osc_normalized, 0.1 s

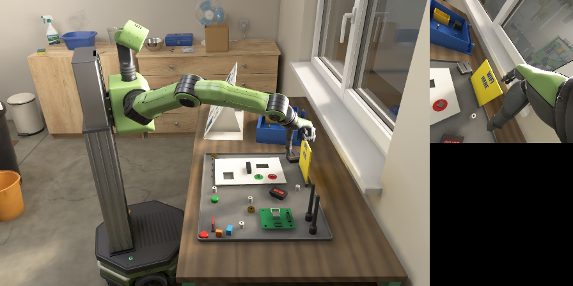R 594 -534 195, 15 -8 -98, 92 38 11, 96, tips 15 -12 123, 23 104 125, 7 106 125, -10 40 66. Base. Camera 15 -1491 825, 23 84 -49, 96 -28 -2

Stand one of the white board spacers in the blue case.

[0.000, 0.000, 0.000, 0.000, 0.000, 0.000, -1.00, 0.000, 0.000, 0.000, 0.000, 0.000, 0.000, 0.000, 0.000, 0.000, 0.000, 0.000, 0.000, 0.000, 0.000, -0.091]
